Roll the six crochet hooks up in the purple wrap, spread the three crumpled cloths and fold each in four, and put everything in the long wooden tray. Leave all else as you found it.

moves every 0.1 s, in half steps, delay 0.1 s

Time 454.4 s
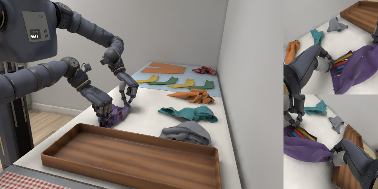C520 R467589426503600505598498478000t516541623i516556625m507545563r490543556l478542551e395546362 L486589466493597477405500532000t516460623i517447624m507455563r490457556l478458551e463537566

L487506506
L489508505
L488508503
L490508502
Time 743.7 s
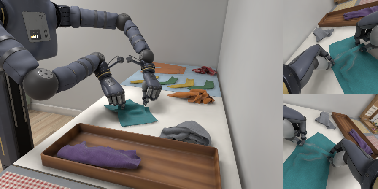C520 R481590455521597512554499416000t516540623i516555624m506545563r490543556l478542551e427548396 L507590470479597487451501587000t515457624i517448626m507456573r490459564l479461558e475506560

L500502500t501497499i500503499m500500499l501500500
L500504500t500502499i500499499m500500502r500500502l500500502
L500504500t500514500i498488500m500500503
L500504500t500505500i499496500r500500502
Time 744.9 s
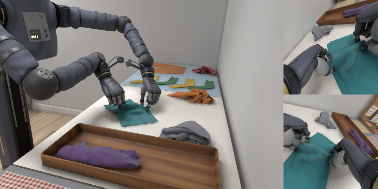C520 R481590455521597512554499416000t516540623i516555624m506545563r490543556l478542551e427548396 L506596470479597488451500587021t515478625i515428626m507456574r490460566l479461559e475510559

L498508501
hold
Lt500502500
Lt500502500
Lt500499500i500502500
Lt500494500i500507499r500500499
Lt500490499i501511498m500500497r500500497l500500498
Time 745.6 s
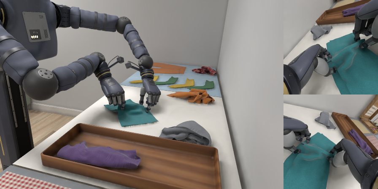C520 R481590455521597512554499416000t516540623i516555624m506545563r490543556l478542551e427548396 L506596470479597488451501587019t515477624i515429625m507456574r490460566l479461559e475510559

L500502500t501487497i502513497
Lt500489498i501510498m500500497r500500497l501500497
Lt500495499i500504499m500500497r500500497
Lt500498500i500502500m500500497r500500497l501499498
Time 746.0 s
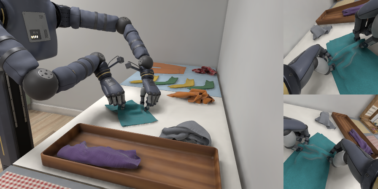C520 R481590455521597512554499416000t516540623i516555624m506545563r490543556l478542551e427548396 L506597470479597488451501587003t516466622i516440623m507456570r490460562l479461556e475510559

Lt500497500i500503500m500500497r500500497l500500498
Lt500496500i500504500m500500497r500500497l500500498
Lt501492498i501507498m500500497l500500498
Lt500492498i501508498m500500497r500499497l500499498
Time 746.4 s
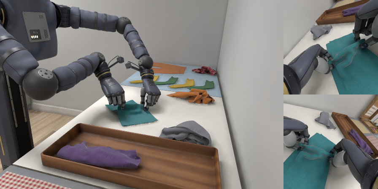C520 R481590455521597512554499416000t516540623i516555624m506545563r490543556l478542551e427548396 L506597470479597487451501587000t516462622i517444623m507456566r490460559l479460554e475510559

Li501506498m500500497l500499498
Lt500493498i501506498m500499498
Lt501490497i502509497r499499499l500499499
Lm500499499l500499499
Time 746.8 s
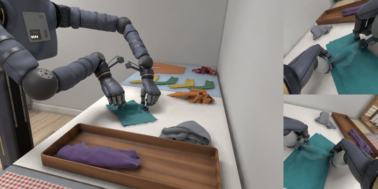C520 R481590455521597512554499416000t516540623i516555624m506545563r490543556l478542551e427548396 L506597470479597487451501587000t516461622i517445623m507455563r490459557l479459552e475510559

Lt501490497i501509497r500499499
Li501510497r500499499
Lt501489496
Lr500499499
Lt501488496i501511496
hold
Li502511496
Lt502487496
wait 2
R499490498 L500486500t501486495i502512495
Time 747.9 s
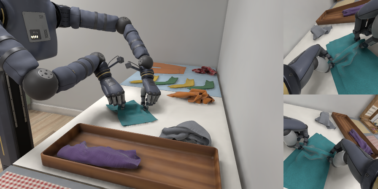C520 R481590455521597512554499416000t516540623i516555624m506545563r490543556l478542551e427548396 L506597470479597487450501587000t515461623i517445624m507455563r490457556l478458551e475510559

R499478498 L500470500
R501472497499498498500 L501458497
R500472496499496498500 L499458498498498501500e502470504
R502470495499496498500 L501456497
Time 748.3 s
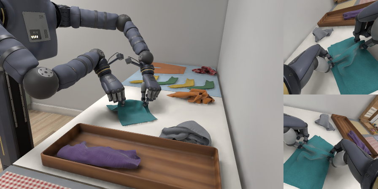C520 R481584454522597512555498417000t516540623i516555624m506545563r490543556l478542551e428547395 L507588470479597486450501586000t515461623i517445624m507455563r490457556l478458551e475505560

R502468495499496498500 L500454496497498499500
R501466493499496498500 L502452495496496500500
R501462493498494496500e507476486 L500452496496496500500
R503458492498494496500 L502452495496496500500
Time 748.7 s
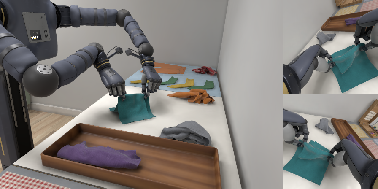C520 R482577453523597512558497419000t516540623i516555624m506545563r490543556l478542551e430543393 L507579469480597484448503585000t515461623i517445624m507455563r490457556l478458551e474499563

R506456489498492496500 L503452492496494500500
R510452483496490495500 L503452492496492500500
R513450479496488495500 L505450491493490499500
R515446478498486495500 L507446490492488497500e493462505
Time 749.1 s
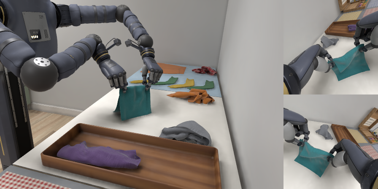C520 R484565449525596512565492424000t516540623i516555624m506545563r490543556l478542551e431537388 L508567466482596477442508581000t515461623i517445624m507455563r490457556l478458551e473493564

R517444475497484493500e500460465 L507444490492488497500e494456501
R520442471496484491500e498456461 L508440488492488497500
R519444474496484491500 L508444488493486499500
R511464484498488495500 L505466491e496484502
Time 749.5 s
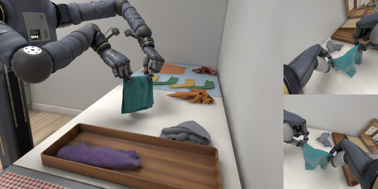C520 R488554444529595512572487432000t516540623i516555624m506545563r490543556l478542551e430529381 L510555464486595471435513575000t515461623i517445624m507455563r490457556l478458551e472484564

R504488494 L501488497e499500503
Le499502503
L501500502499500498500
L500500500
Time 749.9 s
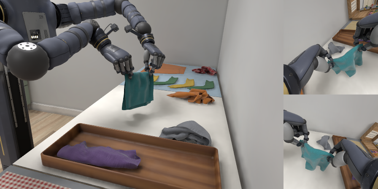C520 R489553443530595513573486433000t516540623i516555624m506545563r490543556l478542551e430528379 L510554464487595471434514574000t515461623i517445624m507455563r490457556l478458551e471483565

hold
hold
hold
hold
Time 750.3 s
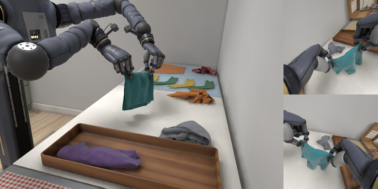C520 R489552443530595513573486433000t516540623i516555624m506545563r490543556l478542551e430528379 L510554464487595471435514574000t515461623i517445624m507455563r490457556l478458551e471483565

hold
hold
hold
hold
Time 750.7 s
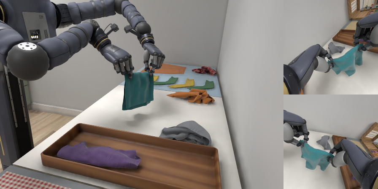C520 R489553443530595513573486433000t516540623i516555624m506545563r490543556l478542551e430528379 L510554464487595471435514574000t515461623i517445624m507455563r490457556l478458551e471483565

hold
hold
hold
hold
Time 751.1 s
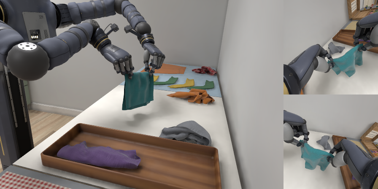C520 R489553443530595513573486433000t516540623i516555624m506545563r490543556l478542551e430528379 L510554464487595471435514574000t515461623i517445624m507455563r490457556l478458551e471483565

hold
hold
hold
hold
hold
